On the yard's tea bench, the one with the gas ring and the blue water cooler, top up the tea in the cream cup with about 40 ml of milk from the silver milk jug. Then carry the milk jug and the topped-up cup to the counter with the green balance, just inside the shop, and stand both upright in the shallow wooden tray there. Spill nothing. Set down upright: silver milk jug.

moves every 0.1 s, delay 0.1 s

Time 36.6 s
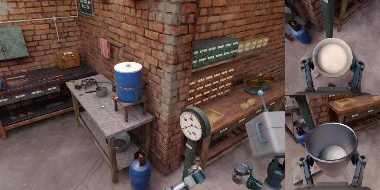C529 R667792494487538592599499514077e748774411 L595797499518567573597500476071e520798436

B521431513
B521431513
B521432513
B521434512
B520436512
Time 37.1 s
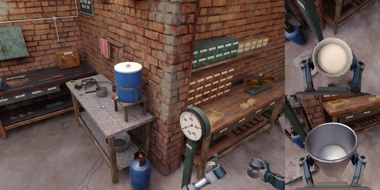C529 R699792506483538591598500519077e783775427 L627796507514567573598500481071e555798441

B520438511
B519441511
B517444510
B515449510
B514454509
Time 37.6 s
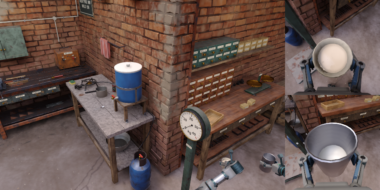C529 R727792518479538590597500523077e814775443 L655797516511567574599500485071e585798447

B513460507
B511465506
B509471505
B506478504
B504485503
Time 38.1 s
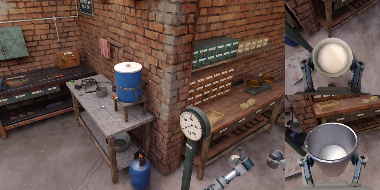C529 R744792526476538589597500526077e833775454 L673797523509567574599500488071e604798451

B503491502
hold
B502497502
L498498498 B505494504
B509490507
